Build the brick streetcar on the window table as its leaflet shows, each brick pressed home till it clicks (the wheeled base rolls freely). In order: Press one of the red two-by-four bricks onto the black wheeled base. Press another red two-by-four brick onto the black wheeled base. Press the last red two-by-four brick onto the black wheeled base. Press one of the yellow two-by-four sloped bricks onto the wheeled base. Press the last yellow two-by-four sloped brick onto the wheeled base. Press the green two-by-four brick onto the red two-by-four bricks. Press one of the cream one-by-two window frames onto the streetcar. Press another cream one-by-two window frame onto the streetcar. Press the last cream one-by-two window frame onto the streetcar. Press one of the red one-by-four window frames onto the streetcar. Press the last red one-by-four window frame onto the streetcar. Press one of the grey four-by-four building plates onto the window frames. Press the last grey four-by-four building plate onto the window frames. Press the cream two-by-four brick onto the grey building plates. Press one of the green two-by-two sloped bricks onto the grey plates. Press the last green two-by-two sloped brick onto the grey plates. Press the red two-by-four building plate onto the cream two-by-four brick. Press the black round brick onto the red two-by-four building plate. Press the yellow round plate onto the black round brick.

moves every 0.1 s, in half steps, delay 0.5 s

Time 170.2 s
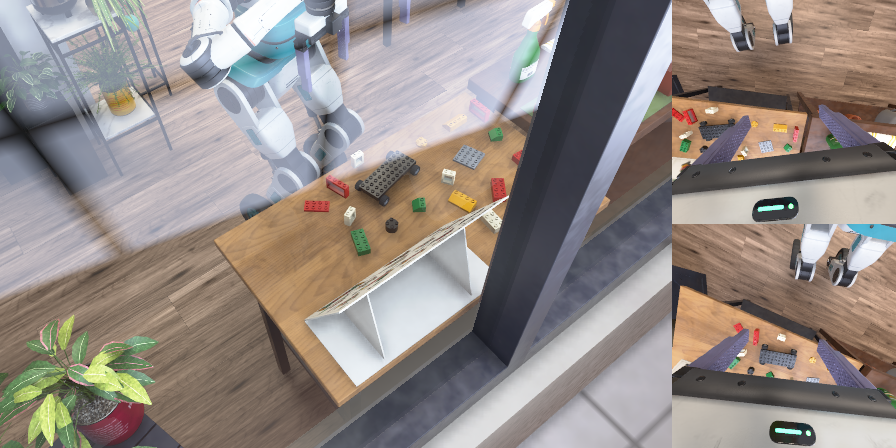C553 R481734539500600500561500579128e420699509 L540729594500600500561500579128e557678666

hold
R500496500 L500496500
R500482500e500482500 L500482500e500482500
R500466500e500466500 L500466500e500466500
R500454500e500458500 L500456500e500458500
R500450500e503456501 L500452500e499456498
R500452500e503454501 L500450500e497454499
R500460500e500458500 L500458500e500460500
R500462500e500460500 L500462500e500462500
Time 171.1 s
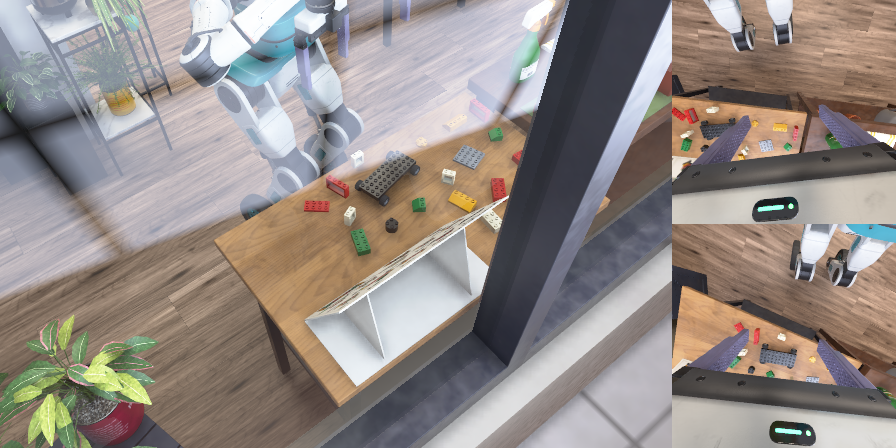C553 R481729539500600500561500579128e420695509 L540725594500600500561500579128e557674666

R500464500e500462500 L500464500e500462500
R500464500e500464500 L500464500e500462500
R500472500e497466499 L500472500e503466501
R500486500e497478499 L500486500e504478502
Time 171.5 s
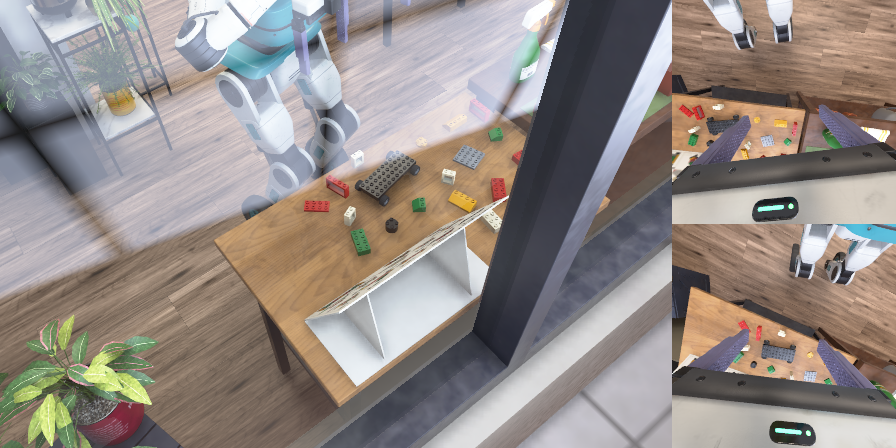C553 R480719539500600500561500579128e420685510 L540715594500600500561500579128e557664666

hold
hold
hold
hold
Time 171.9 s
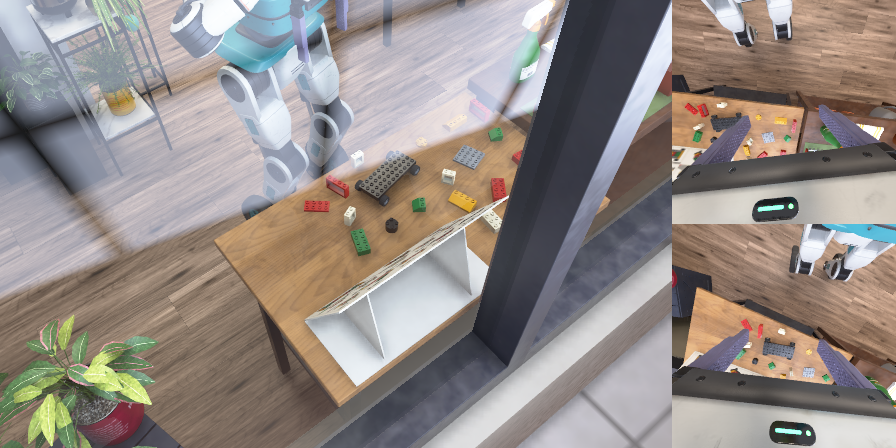C553 R481711539500600500561500579128e420677509 L540707594500600500561500579128e557656666

hold
B500500494
B500500482
B500500468
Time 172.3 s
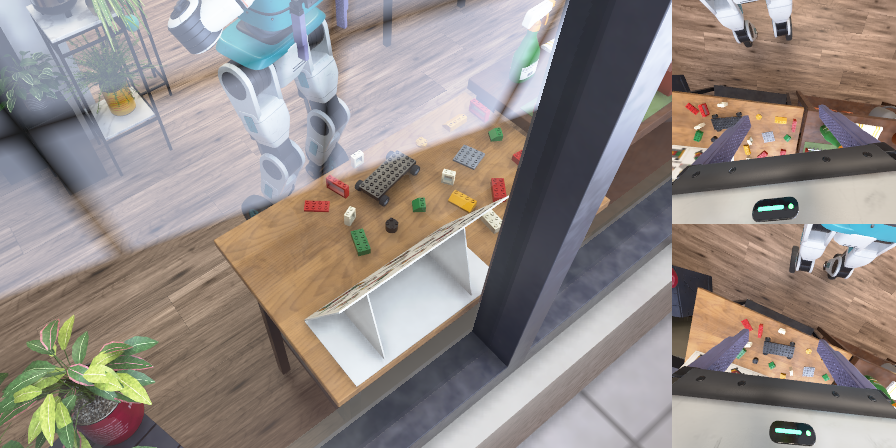C553 R481711539500600500561500579128e420676509 L540707594500600500561500579128e557655666

B500500455
R497500499 L499500498 B500500445
R497500499 L499500498 B500500437
B500500431
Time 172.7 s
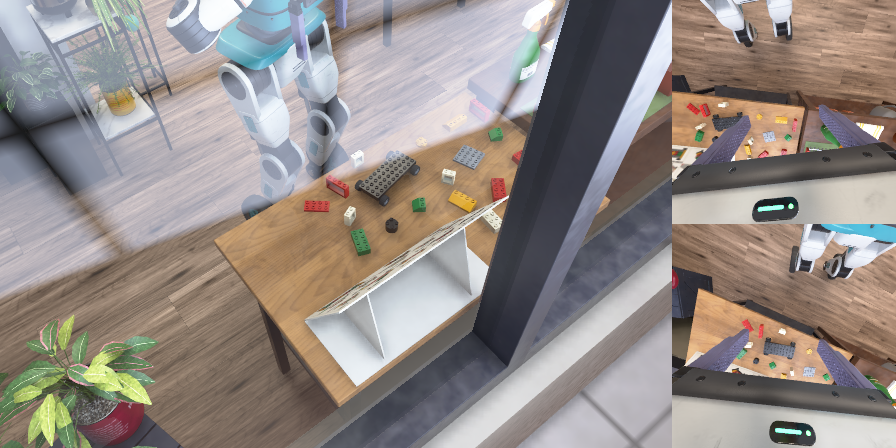C553 R478711538500600500563500578128e417676510 L539707592500600500563500578128e558655663

L499500498 B500500429
B500500430
B500500434
B500500441
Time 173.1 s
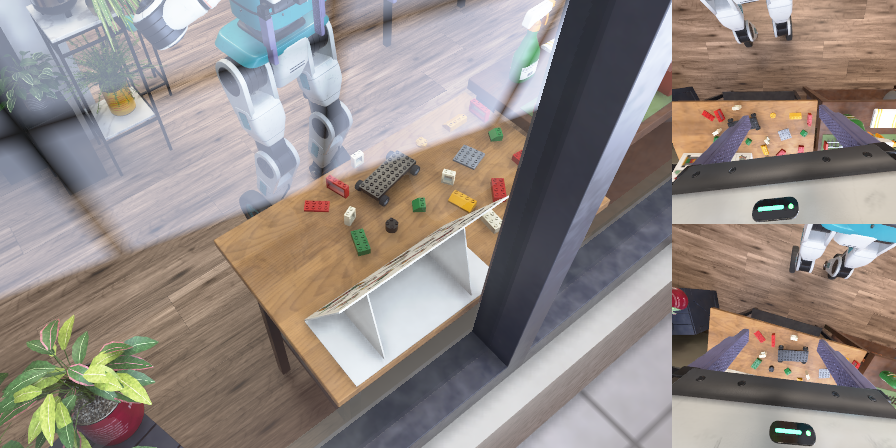C553 R460711533500600500575500566128e395676516 L529707576500600500575500566128e559655643

B500500450
L501500502 B500500462
B500500476
R503500501 B501500489
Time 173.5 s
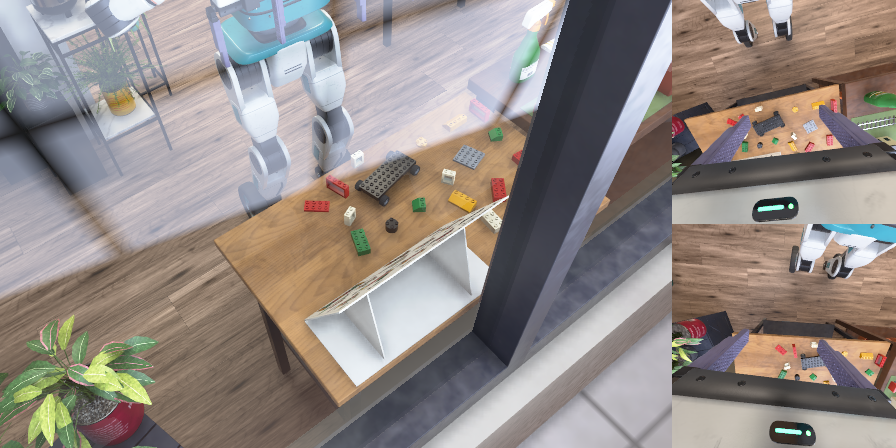C553 R436711532500600500587500548128e369676528 L513707558500600500587500549128e557655618

L504498502 B507500492
L503500501 B519500484
B534499471
B546498460
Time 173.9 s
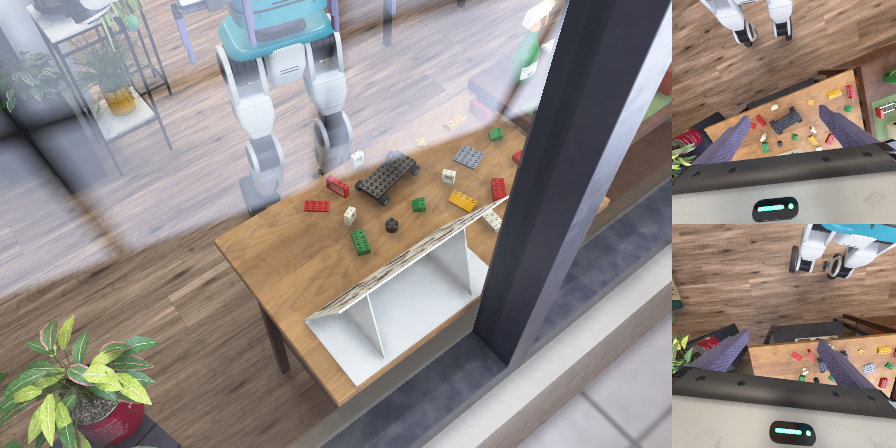C553 R423711533500600500593500537128e356676538 L502707550500600500593500537128e553655604

R498502494 L498502494 B554498453
B557498449
B556497450
B551497455
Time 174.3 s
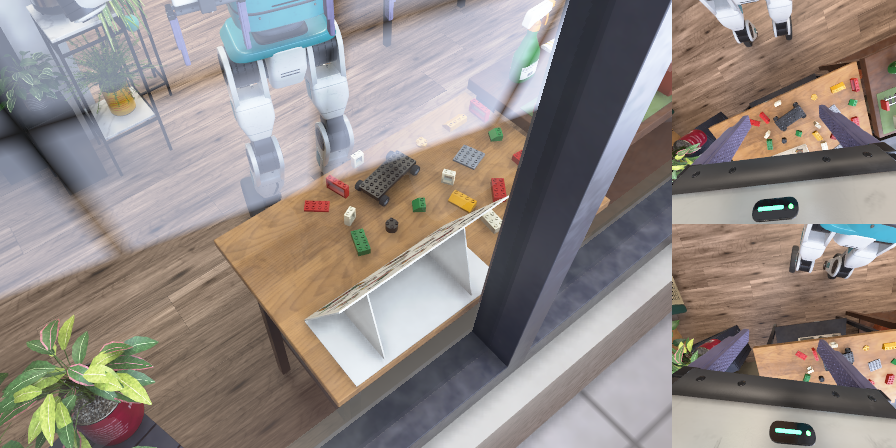C553 R420710527500600500595500533128e353676535 L501706541500600499595500533128e554655591

B542498463
B529499474
B514500487
R503498505 L502498506
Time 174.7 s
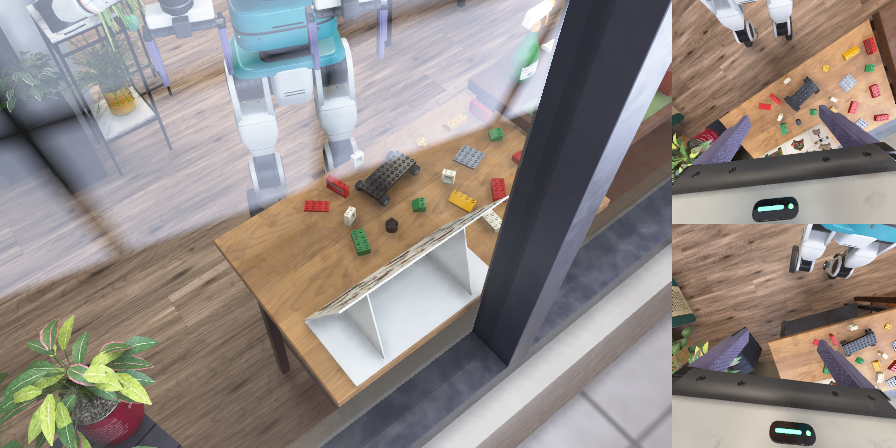C553 R411711507500600500598500518128e346676526 L492707508500600500598500518128e552655550

hold
hold
hold
hold
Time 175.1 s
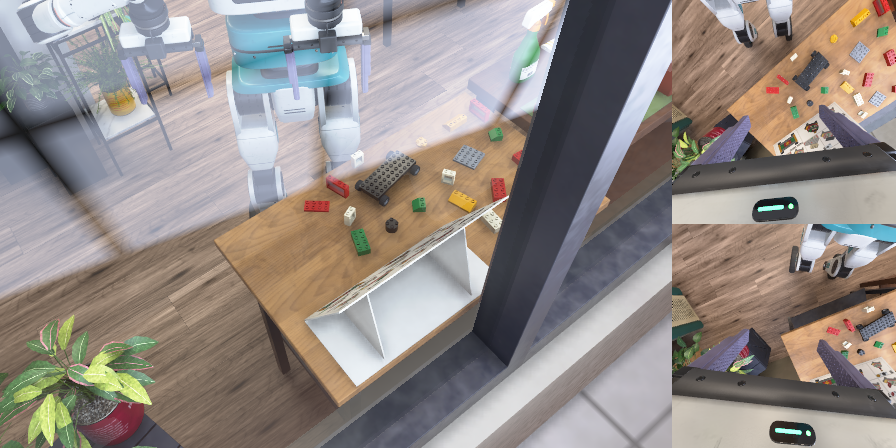C553 R404711497500600501600500509128e341676521 L485707491500600501600500509128e549655528

hold
L507498496500496500500
L542492469497482495500
L578486441492466491500
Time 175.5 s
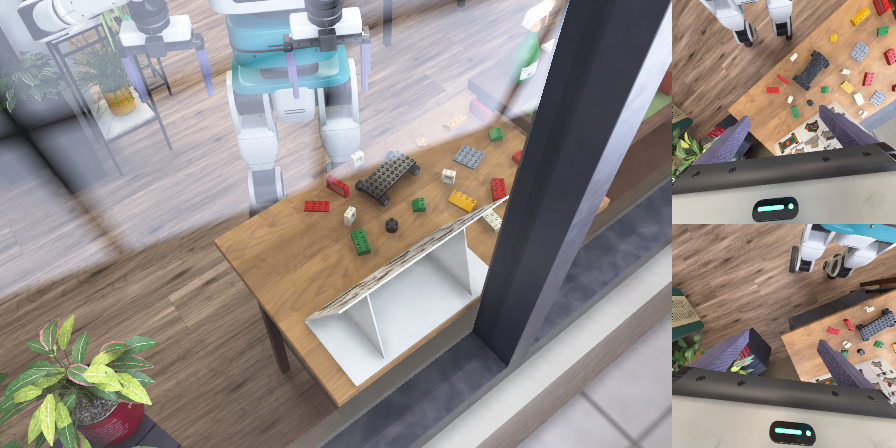C553 R404711498500600500600500510128e341676521 L485707492500600500600500510128e549655529

L596494428489458491500
L601508428489456491500
L598522427489456491500
L595530427487458492500
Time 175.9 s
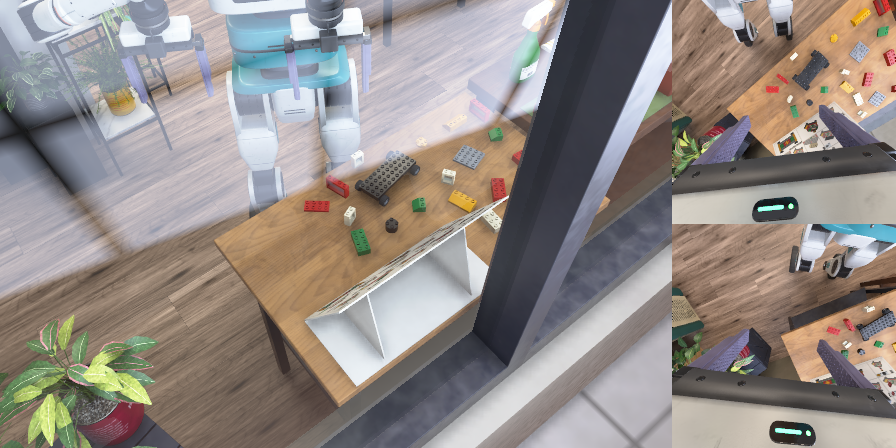C553 R404711498500600500600500510128e341676521 L489706489501600499599499516128e550655529

L593538431487458492500e510514501
L590548433484458491500e509516499
L585560436483458492500
L575566443484460494500
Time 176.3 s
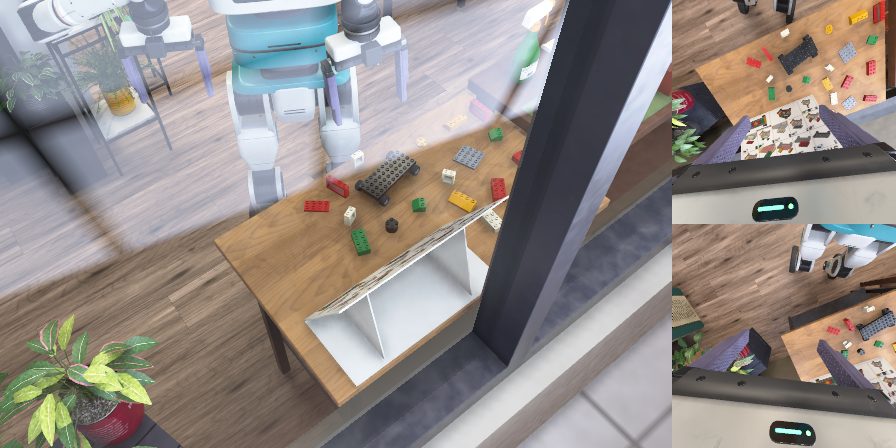C553 R404711498500600500600500510128e341676521 L510707472509599493588495547128e554657531

L544544466488476496500
L514514488
L499500498
hold
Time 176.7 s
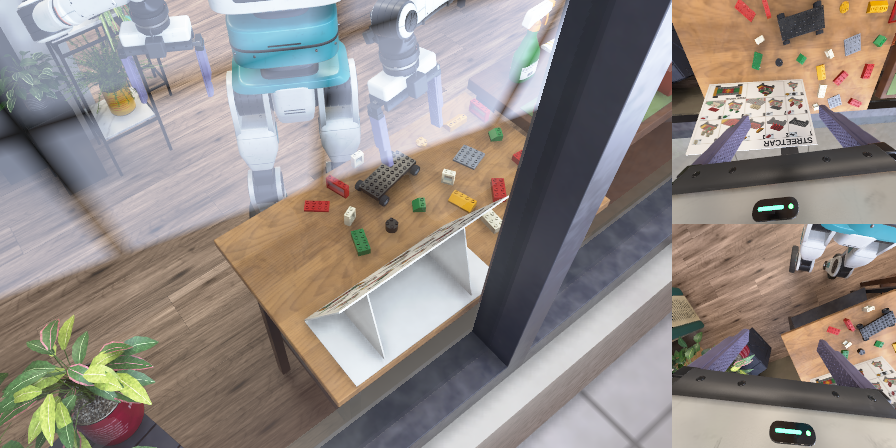C553 R404711498500600500600500510128e341676521 L530717457518598487568497573128e556661530

hold
hold
hold
hold
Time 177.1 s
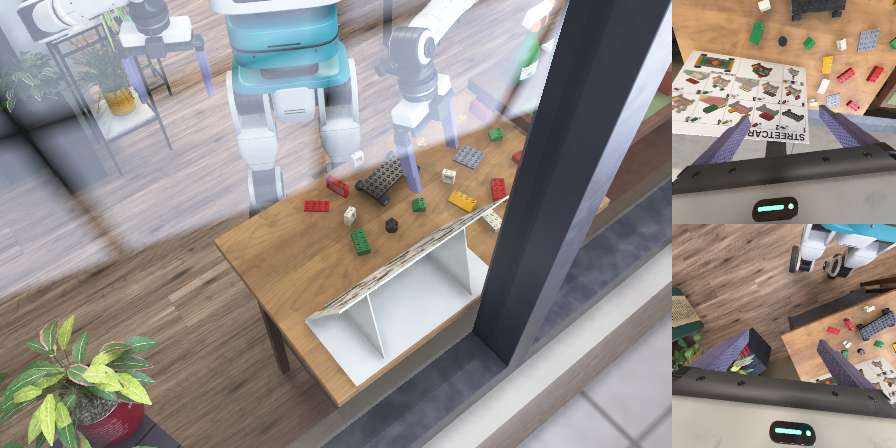C553 R404711498500600500600500510128e341676521 L536723453520597485559500580128e557664530

hold
B496500505
B487500519
L502498503 B475499537
R503498505 L504498507 B466498550
L503498505500498500500 B463498554
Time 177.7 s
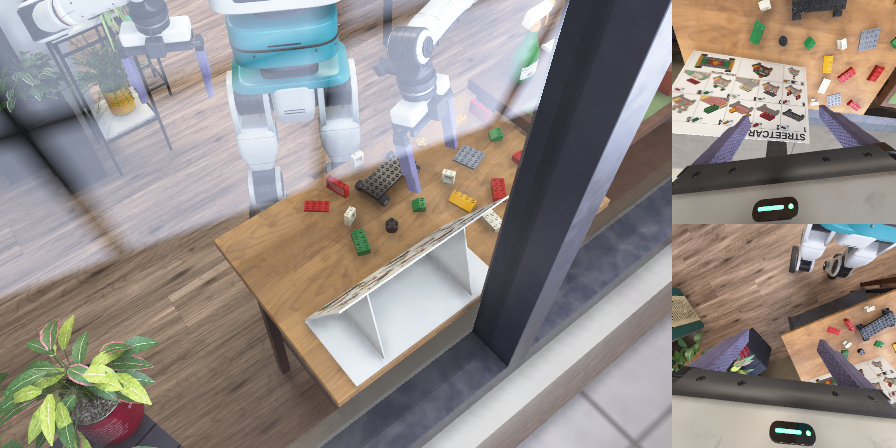C553 R404711497500600500600500510128e341676521 L535723453521597484560500580128e557664530

B467499548
L499502498500500500500 B477499535
L498502497 B491500516
R497502495 L496502493 B507500506
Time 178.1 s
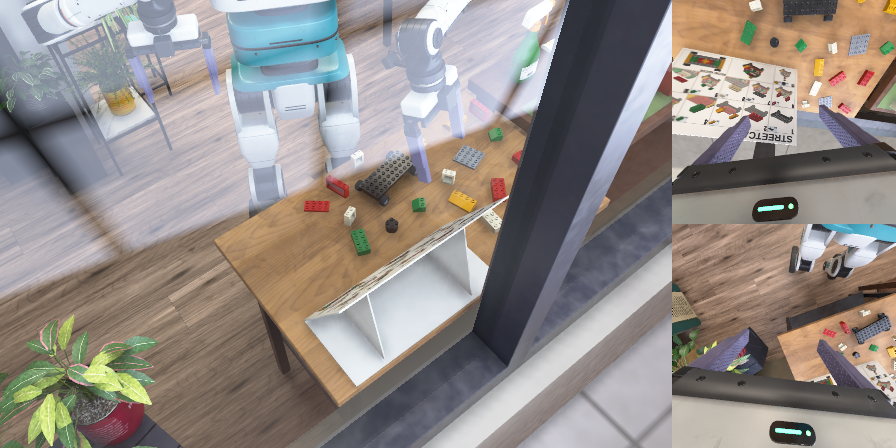C553 R411711501500600501598500517128e348676520 L546723467522597486553500585128e561664550

R498502494 B524500507
L502504496 B539500515
B548501520
B549501521
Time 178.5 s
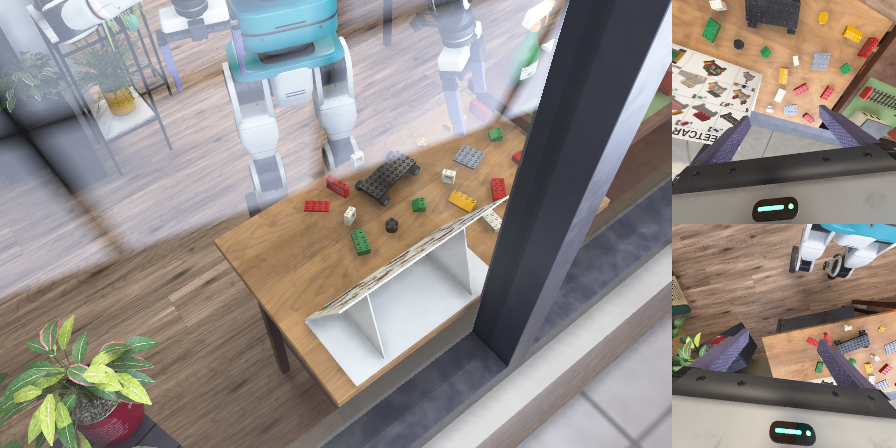C553 R422711510500600500595500530128e355676520 L560723494523597489541501591128e564664573

B543501518
B531501513
B515500507
B503500497
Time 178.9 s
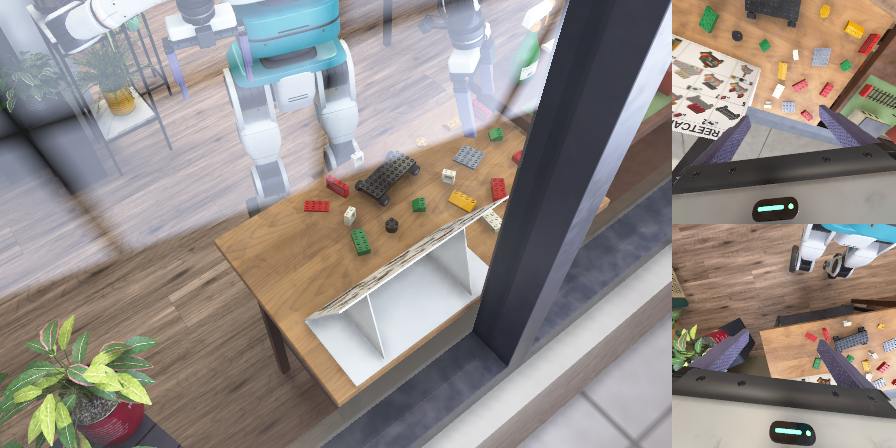C553 R429711497500600500594500533128e364676502 L567723486524597490538500592128e571664563

B498500482
B498500467
L497500495 B499500454
R497500499 B500500443
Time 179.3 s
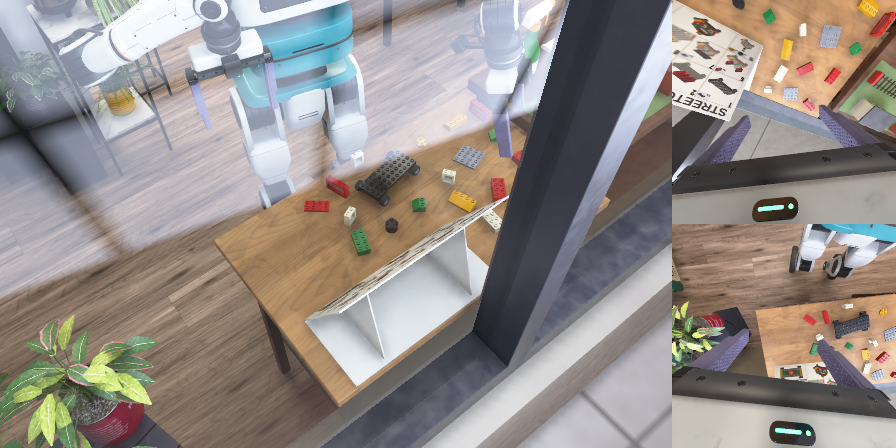C553 R441711480500600501593500538128e374676484 L580724475524597492533500594128e577664555

L499500498500502500500 B501500435
B501500431
L499500498 B501500431
B500500434
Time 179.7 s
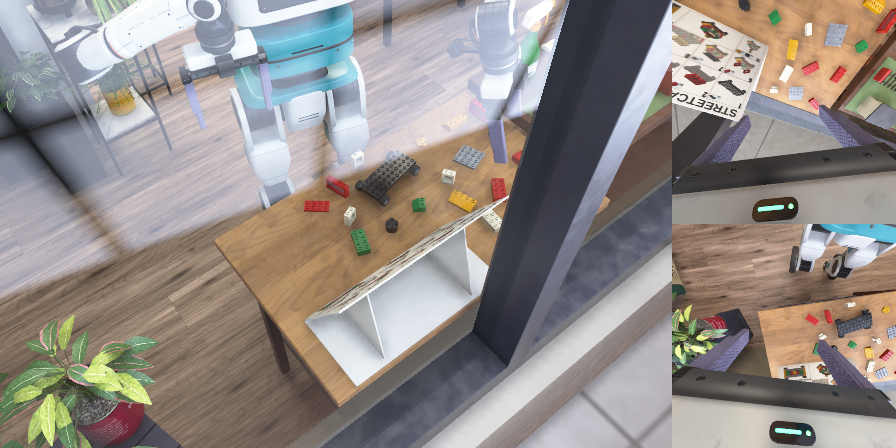C553 R433711482500600500595500531128e364676493 L571723467523597489540500592128e573664544

B500500441
L501500502 B500500452
L503500501 B500500464
L504500499 B500500478
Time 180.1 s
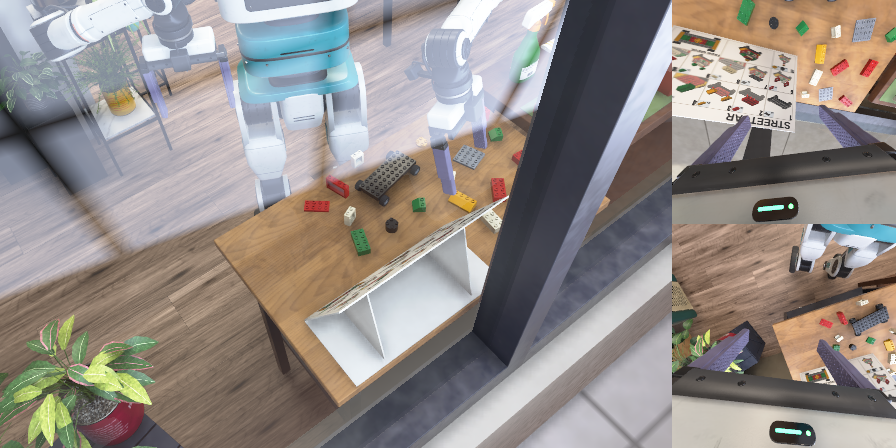C553 R411711489500600500599500511128e346676515 L543723446521597485559500581128e561664521

R502500499 L504500502
L504500502
hold
hold
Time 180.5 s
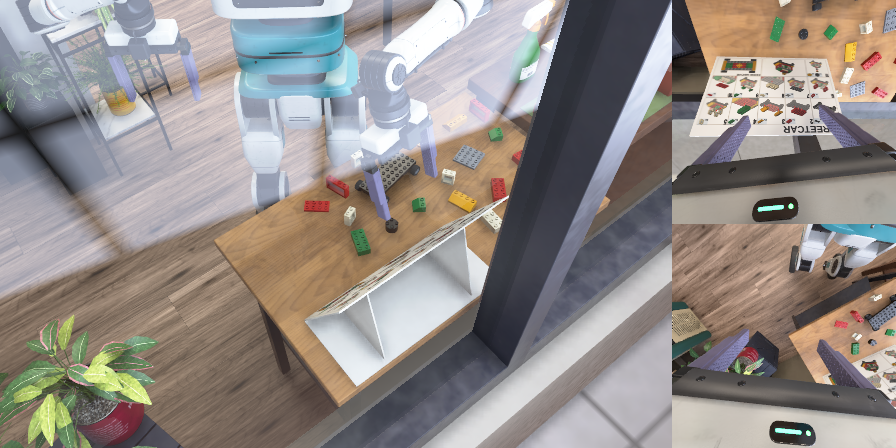C553 R395711499500600500600500494128e336676533 L517723434518597482571500570128e549664505

hold
L527498544497474507460
L556500588494448513460
L578508595494442516460
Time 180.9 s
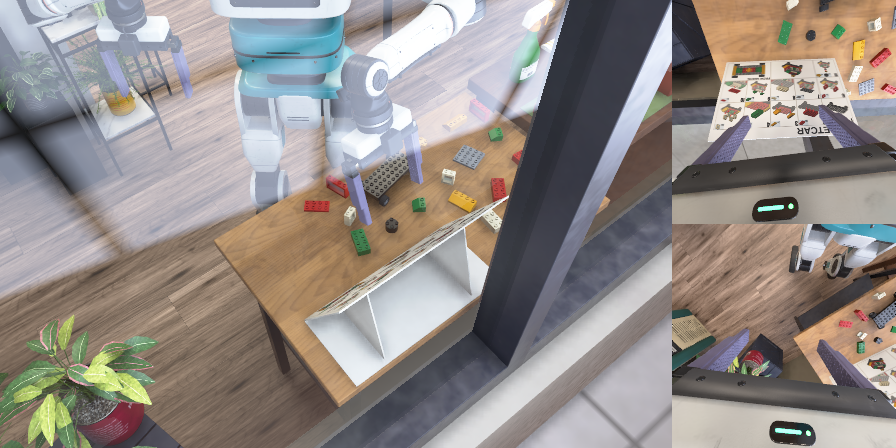C553 R393711500500600500600500492128e335676535 L515723433517597481573500568128e549664505

L590520584496440515500
L595530574499440513469
L598534567499440513500
L601538565499438513500
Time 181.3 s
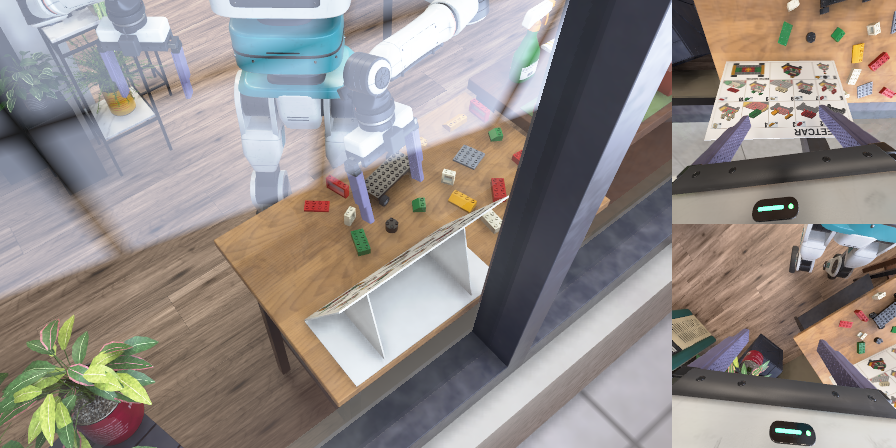C553 R393711500500600500600500492128e335676535 L518723439517597482563504578128e559664510

L600542560499438513500
L600546556499440513500
L599550551499440510500
L600552549499440510500
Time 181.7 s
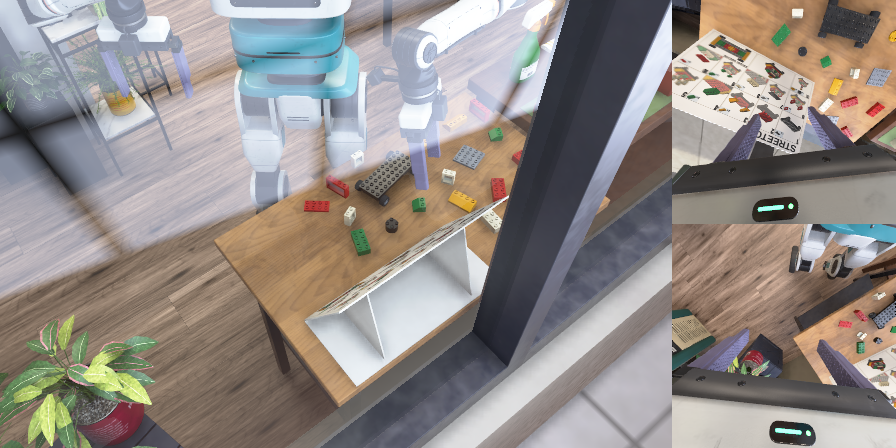C553 R393711500500600500600500492128e335676535 L538727456514598484522512597088e578670527

L599554544499440510500
L600556542501440509500
L598558538500440507500
L597562537500440507500
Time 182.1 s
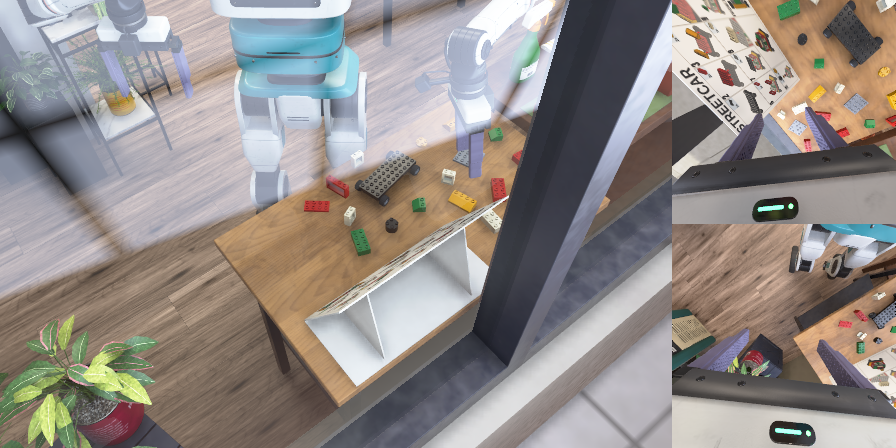C553 R393711500500600500600500492128e335676535 L561737469510599488474514596078e589679545

L597566534500440507500
L595570528502440506500
L592574523502442506500
L590578519501442504500
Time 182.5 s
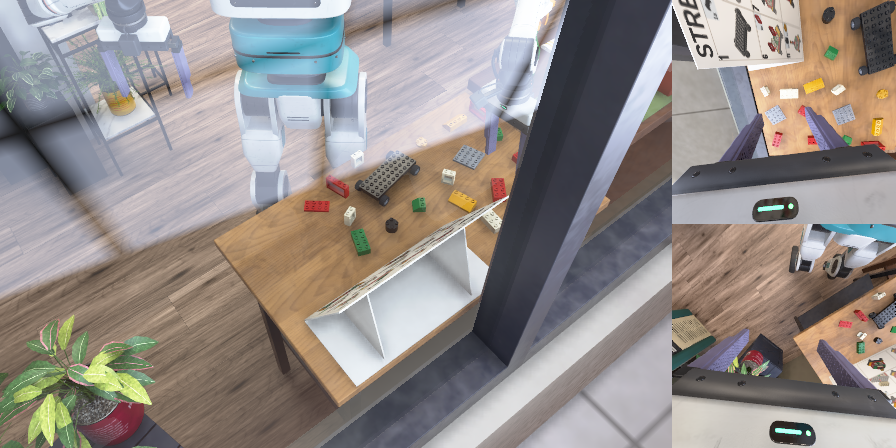C553 R393711500500600500600500492128e335676535 L584750478507600493432510573078e593685558

L587580514502440503500
L580582509504442502500e487504434
L572582503502446503500e479512418
L547552498500464500500
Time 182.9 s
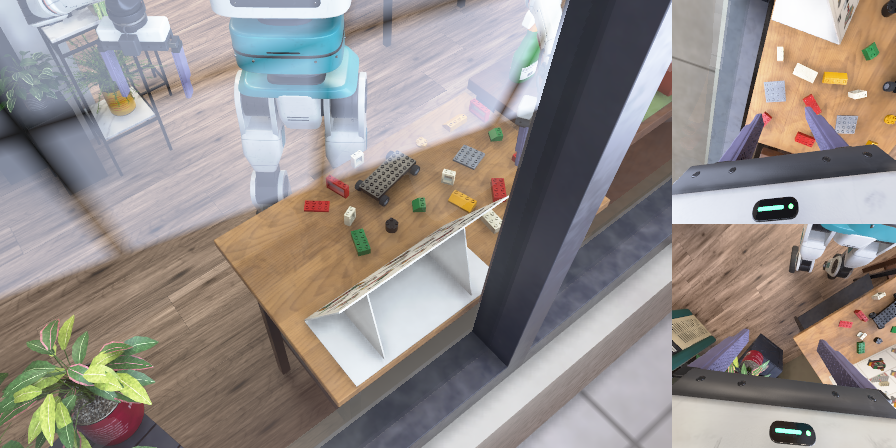C553 R393711500500600500600500492128e335676535 L605765485503600496406504534078e593686560

L518516495
L502502499
hold
L499502498
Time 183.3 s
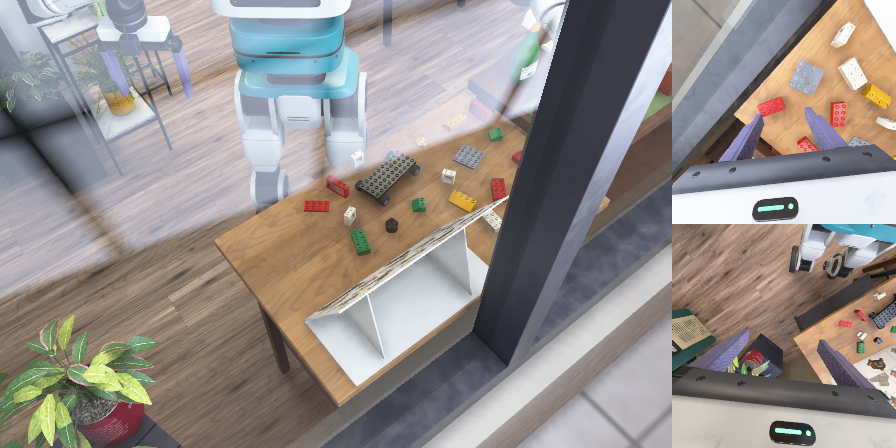C553 R393711500500600500600500492128e335676535 L624783488500600500401500489078e590688546

L499530498500500500500
L498564501
L497564502
L498542501
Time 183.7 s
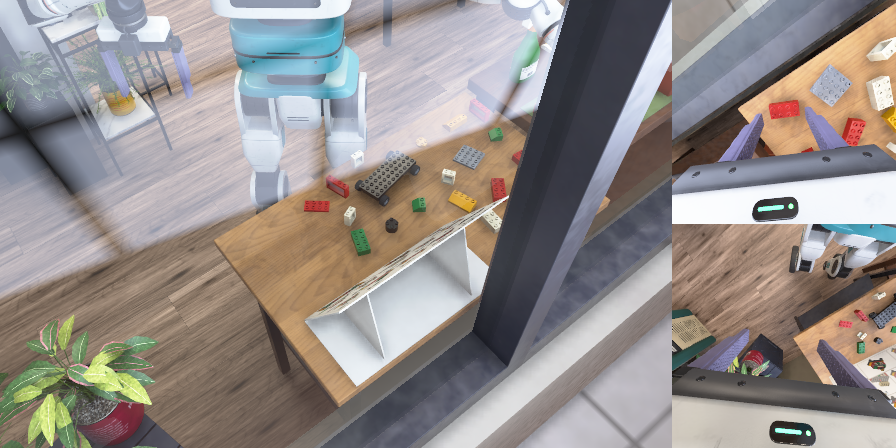C553 R393711500500600500600500492128e335676535 L628788487500600500402500479078e589690544

L500518500
L500506500
hold
hold
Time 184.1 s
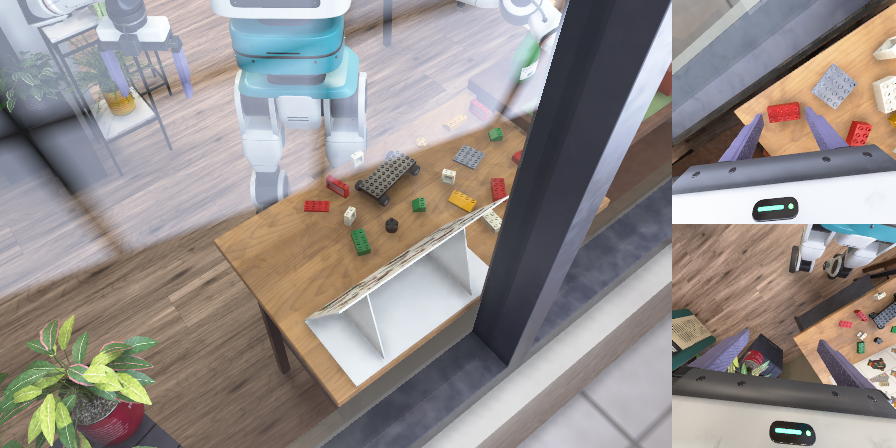C553 R393711500500600500600500492128e335676535 L628797488500600500402500479078e586695539

L500500500500500500475
hold
hold
hold
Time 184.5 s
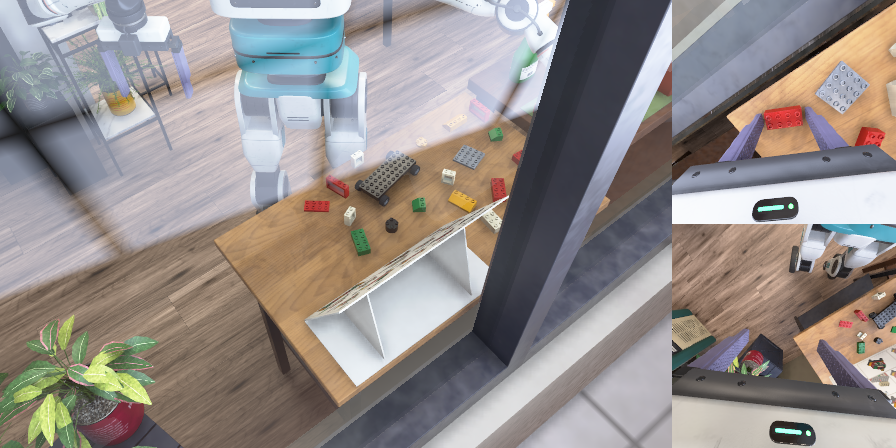C553 R393711500500600500600500492128e335676535 L628801488500600500402500479078e586696538

hold
hold
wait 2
L500456500
L494420502
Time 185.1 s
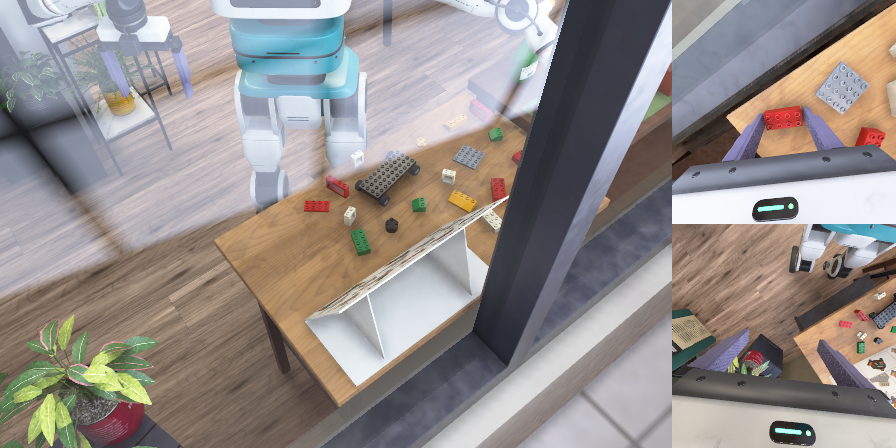C553 R393711500500600500600500492128e335676535 L628801488500600500402500479063e586696538

L460428508501508502500
L425452510501518502500
L404468511501524502500
L389476514501526502500
L383482516501526502500
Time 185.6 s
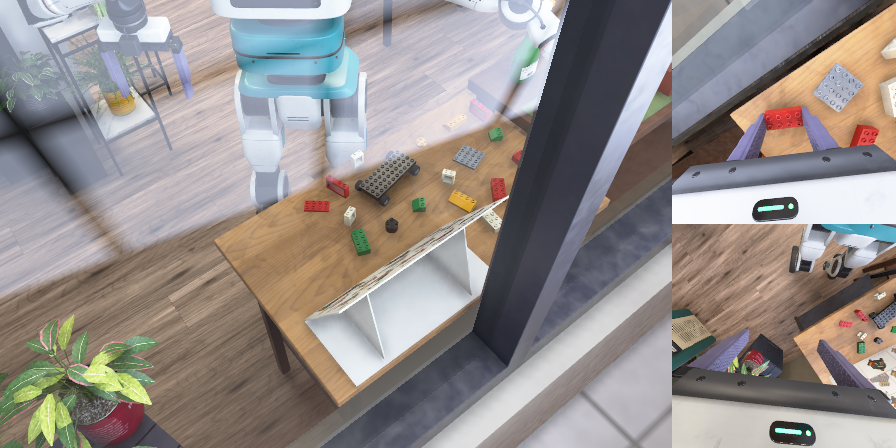C553 R393711500500600500600500492128e335676534 L628792488501600500402500479063e589691543

L380488515501526502500
L380492515501526502500
L381496517501526502500
L381498517502526503500
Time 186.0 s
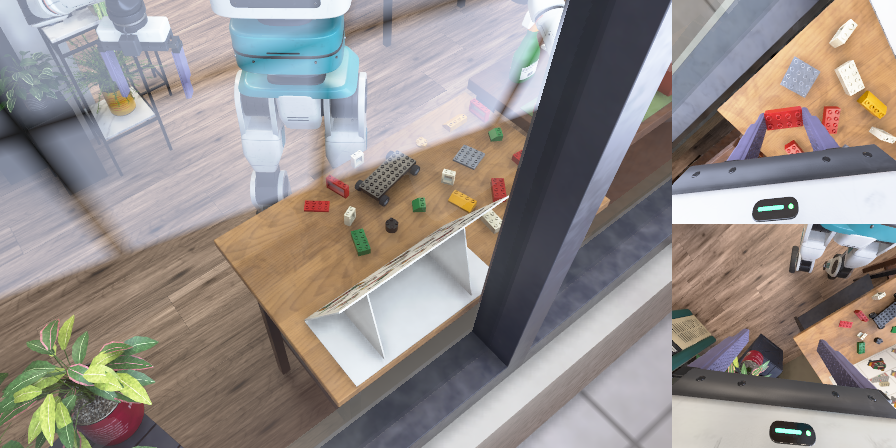C553 R393711500500600500600500492128e335676534 L608783490501600500400501495063e593688559

L380500515502528503500
L380504515501528502500
L383506516499526503500
L382508514499526503500
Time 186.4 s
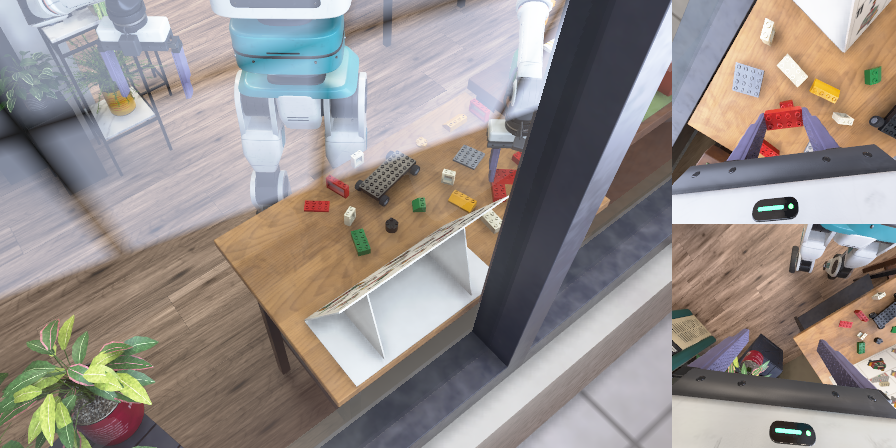C553 R393711500500600500600500492128e335676534 L581781494502600499401502516063e594688564

L382510514501526502500e484498426
L384514513501526502500e477496415
L385518515501526502500
L386524516501526502500
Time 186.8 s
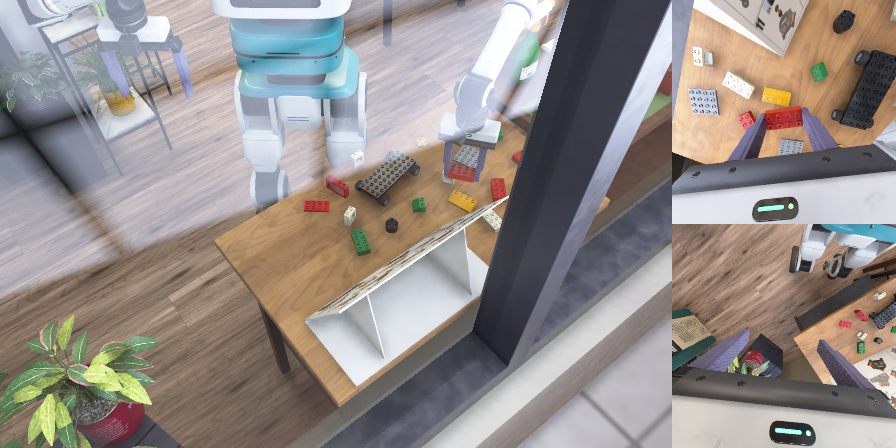C553 R393711500500600500600500492128e335676534 L555782498501600500407501536063e593688557

L387530515498526501500
L417524510498520501500
L465510504
hold
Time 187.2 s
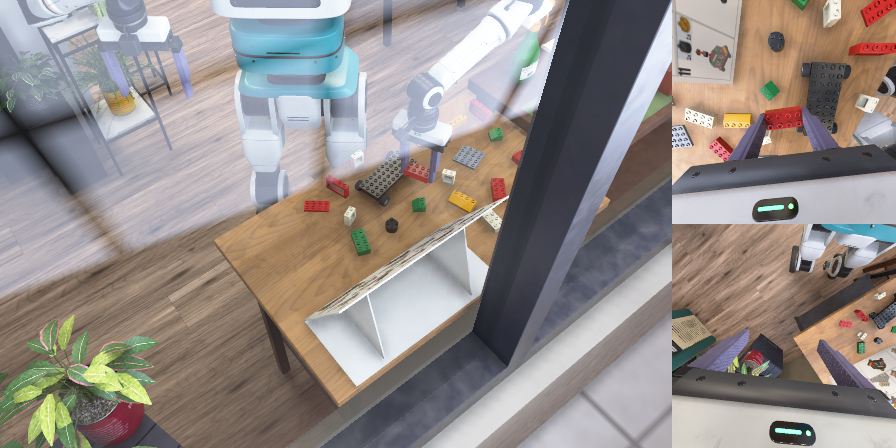C553 R393711500500600500600500492128e335676534 L529785502501600500416500554063e587688539

L502500499
hold
hold
hold
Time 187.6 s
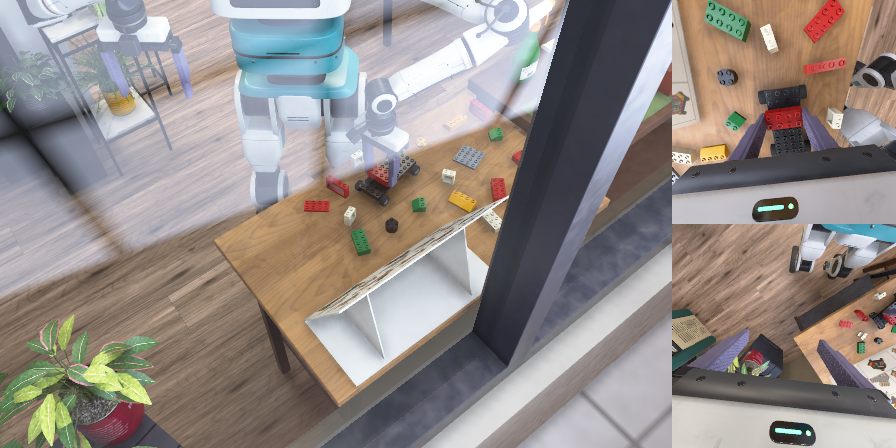C553 R393711500500600500600500492128e335676534 L511790505501600500424501565063e577691523

hold
hold
hold
L502504499
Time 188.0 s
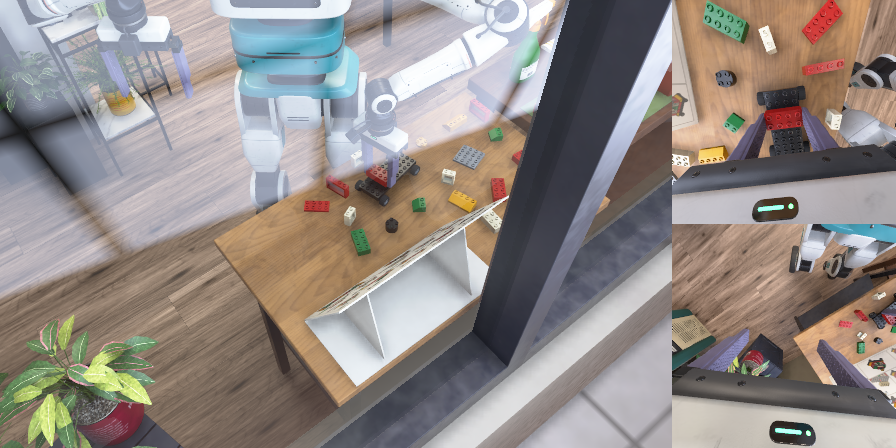C553 R393711500500600500600500492128e335676535 L512790505500600500424500565063e577691524

L502508499
L502510499
L500510500
L499506503
L498504504
L498504504
L498506504
